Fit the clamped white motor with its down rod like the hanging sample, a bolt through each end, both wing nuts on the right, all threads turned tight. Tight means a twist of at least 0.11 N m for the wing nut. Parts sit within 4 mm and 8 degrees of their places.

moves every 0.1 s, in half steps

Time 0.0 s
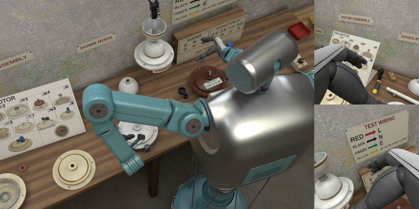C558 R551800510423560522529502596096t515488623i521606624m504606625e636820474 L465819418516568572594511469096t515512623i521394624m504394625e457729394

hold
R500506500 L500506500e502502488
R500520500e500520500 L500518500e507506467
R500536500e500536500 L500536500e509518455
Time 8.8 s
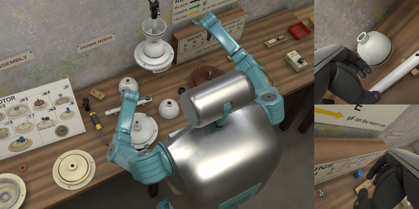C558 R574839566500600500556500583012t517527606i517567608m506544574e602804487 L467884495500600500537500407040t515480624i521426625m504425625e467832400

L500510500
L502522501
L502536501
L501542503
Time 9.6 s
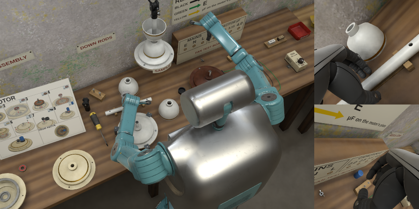C558 R574839566500600500556500583012t517527606i517567608m506544574e602804487 L468894495500600500537500407040t515480624i521426625m504425625e470833401

hold
L500500500t501498500i500502500m500503500
Lt501495500i500504500m500505500
Li500504500m500505500
L500500500501502498500t500496500i500504500m500505500
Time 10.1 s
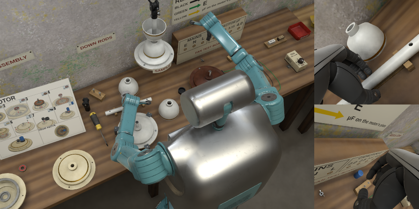C558 R574839566500600500556500583012t517527606i517567608m506544574e602804487 L468894495500600500537500407032t515477624i521429625m504429625e470833401

Lt500497500i500504500m500505500
L498500499500500500500t500497500i500504500m500505500
L500500500t500497500i500504500m500505500
Lt500497500i500504500m500505500
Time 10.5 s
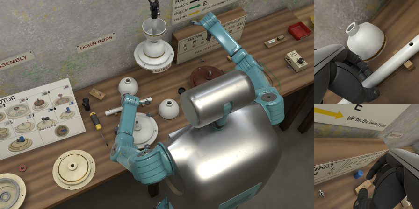C558 R574839566500600500556500583012t517527606i517567608m506544574e602804487 L468894495500600500536500407023t515473624i521434625m504435625e470833401

Lt500496500i500504500m500505500
Li500504500m500501500
Lt500499500i500505500
Li500501500m500502499
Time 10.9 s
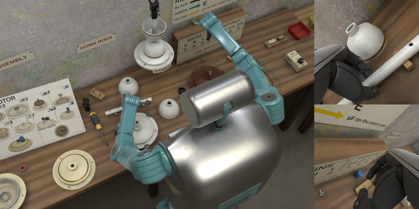C558 R574839566500600500556500583012t517527606i517567608m506544574e602804487 L468894495500600500536500407019t516471624i521438626m504437626e470833401

Lt500492498i500504498m500505498
Lt501485496i500508497m500507498
Lt502480494i499511496m500508497
hold
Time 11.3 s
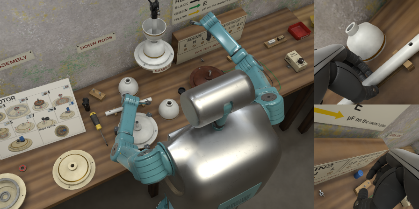C558 R574839566500600500556500583012t517527606i517567608m506544574e602804487 L468894495500600500536500407016t516470624i521439625m504439625e470833401

Li499511496
L500494500t501482494
L500490500
L500480500
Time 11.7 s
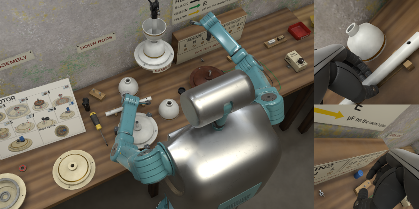C558 R574839566500600500556500583012t517527606i517567608m506544574e602804487 L468893495500600500536500407015t516469624i521439625m504439625e470833400

L500468500e483496498
L499456502
L499448502
L502456501
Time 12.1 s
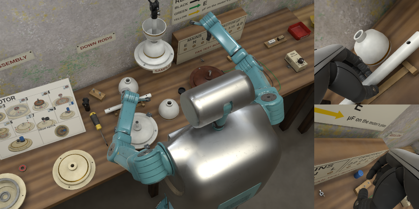C558 R574839566500600500556500583012t517527606i517567608m506544574e602804487 L468885495500600500536500407015t516469624i521439625m504439625e467832400

L503468499
L500484500
hold
hold
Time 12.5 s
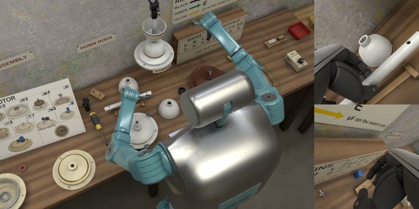C558 R574839566500600500556500583012t517527606i517567608m506544574e602804487 L468881495500600500536500407015t516469624i521439625m504439625e466832400

hold
L500486496503500495500
L500472491506500489500
L498454483508502480500
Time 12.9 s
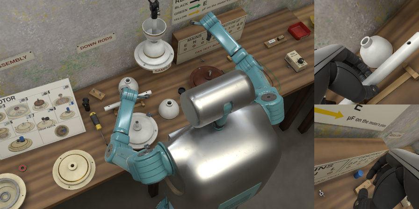C558 R574839566500600500556500583012t517527606i517567608m506544574e602804487 L468879495504600502536500407015t516469624i521439625m504439625e464832398

L498440478512502472500
L498430474515502467500
L500430470516500465500
L500430469516500465500
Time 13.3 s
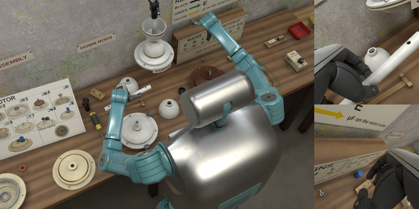C558 R574839566500600500556500583012t517527606i517567608m506544574e602804487 L468865490526596512536502407015t516469624i521439625m504439625e458833390

L501434467515500463500
L500436466517500464500
L501440464517500464500
L503446463517500464500
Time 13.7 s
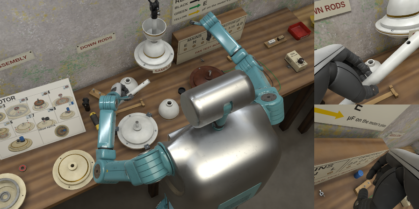C558 R574839566500600500556500583012t517527606i517567608m506544574e602804487 L470852483549584523536504407015t515469624i521439625m504439625e454834379

L505450464517500464500
L504454462518500466500e494506447
L505458460518498466500
L507464461517498464500
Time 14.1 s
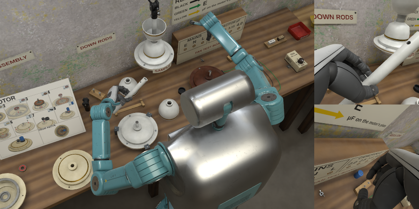C558 R574839566500600500556500583012t517527606i517567608m506544574e602804487 L471841475568565533538506408015t515469624i521439625m504439625e453836368

L509470462517498464500
R500500500 L511474461517498464500
L513480462516498465500
L515484463516498465500
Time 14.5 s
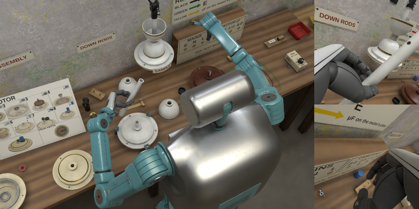C558 R574839566500600500556500583012t517527606i517567608m506544574e602804487 L474835467582541540542507409015t515469624i521439625m504439625e458839358

L514490464517498464500
L516496465515498463500
L518502466514496464500
L516510470511496470500
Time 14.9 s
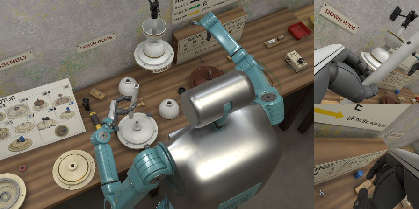C558 R574839566500600500556500583012t517527606i517567608m506544574e602804487 L477833460588514546545505411015t515469624i521439625m504439625e468843349

L512518477509498478500
L506522488505500487500
L505522496501500494500
L503512499
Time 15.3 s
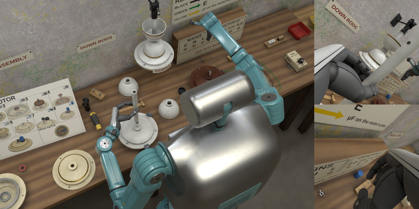C558 R574839566500600500556500583012t517527606i517567608m506544574e602804487 L479836457588502547547504412015t515469624i521439625m504439625e476845347

hold
hold
L500500500
L501504503498502499500
L501508503496502498500
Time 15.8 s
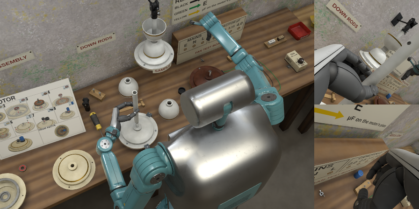C558 R574839566500600500556500583012t517527606i517567608m506544574e602804487 L479837457588502547547503412015t515469624i521439625m504439625e476846347

L501510503
L502510501497500501500
L502510501
L500510500
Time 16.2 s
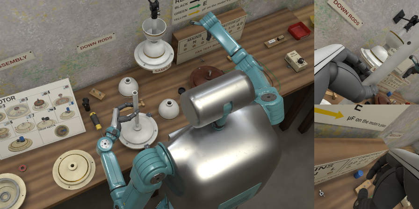C558 R574839566500600500556500583012t517527606i517567608m506544574e602804487 L480840458589503546546501411015t515469624i521439625m504439625e476846347

L500510500
L500510500
L501512498
L501512498
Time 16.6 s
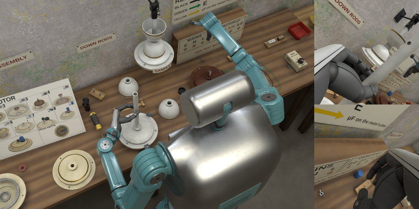C558 R574839566500600500556500583012t517527606i517567608m506544574e602804487 L480842458589503546546501411015t515469624i521439625m504439625e477846348

L500512500
L500510500
L500510500
L500510500
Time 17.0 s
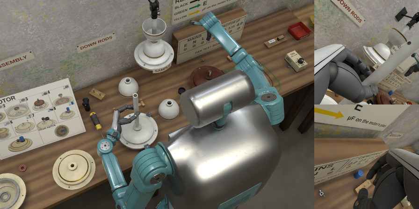C558 R574839566500600500556500583012t517527606i517567608m506544574e602804487 L480845457589503546546501411015t515469624i521439625m504439625e478846348

L500510500
L500510500
L500512500
L500512500
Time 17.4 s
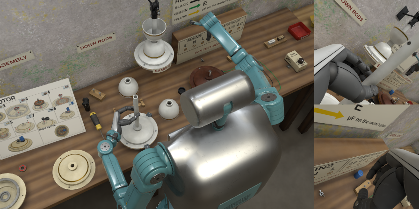C558 R574839566500600500556500583012t517527606i517567608m506544574e602804487 L480847457589503546546501411015t515469624i521439625m504439625e478847349

L500510500
L500510500
L500510500
L500510500
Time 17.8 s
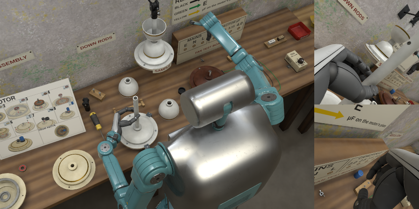C558 R574839566500600500556500583012t517527606i517567608m506544574e602804487 L479849458589503546546501411015t515469624i521439625m504439625e479847349

hold
L500498500
hold
hold
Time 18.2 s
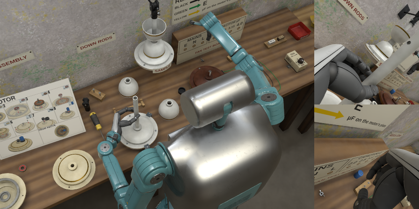C558 R574839566500600500556500583012t517527606i517567608m506544574e602804487 L479849458589503546546501411015t515469624i521439625m504439625e479847349

hold
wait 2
L500500500t501486496i500508498m500506498
Lt500495499i500503499m500502499
Lt500501500i500499500m500499500
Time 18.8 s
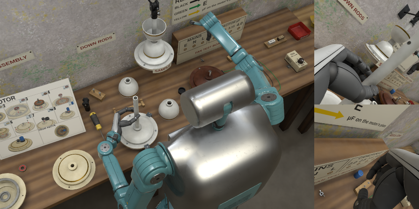C558 R574839566500600500556500583012t517527606i517567608m506544574e602804487 L479849458589503546546501411016t515470624i521438625m504438626e479847349

Lt500501500i500499500m500499500
Lt500502500i500498500m500498500
Lt500502500i500498500m500498500
Lt500505500i500494500m500493500
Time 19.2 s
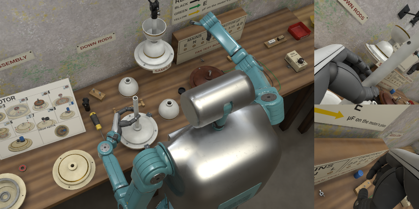C558 R574839566500600500556500583012t517527606i517567608m506544574e602804487 L479849458589503546546501411021t515472624i521436625m504436626e479847349

Lt500511500i500489500m500488500
Li500490500m500489500
Li500493500
hold
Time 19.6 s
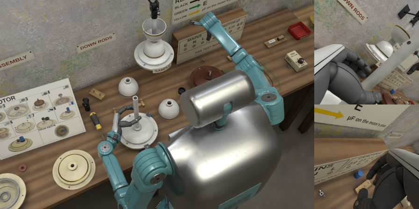C558 R574839566500600500556500583012t517527606i517567608m506544574e602804487 L479849458589503546546501411043t515482624i521425625m504424626e479847349

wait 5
L498500499
L491500495
L480500490
L466500482
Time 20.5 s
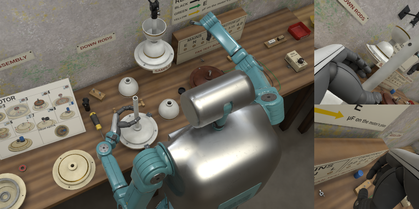C558 R574839566500600500556500583012t517527606i517567608m506544574e602804487 L478849457589503546546501411043t515483624i521424625m504424626e478847349

L457498478
L463498481
L473500486
L486500493
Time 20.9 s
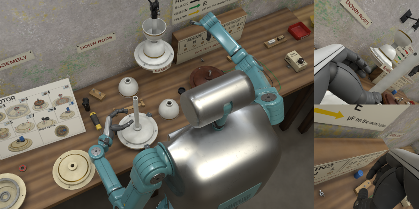C558 R574839566500600500556500583012t517527606i517567608m506544574e602804487 L470849453589503546546501411043t515483624i521424625m504424626e475845347

hold
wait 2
Li500498501m501501499
Lt500507501i499491502m501510495
Lt500517501i497483501m501523480
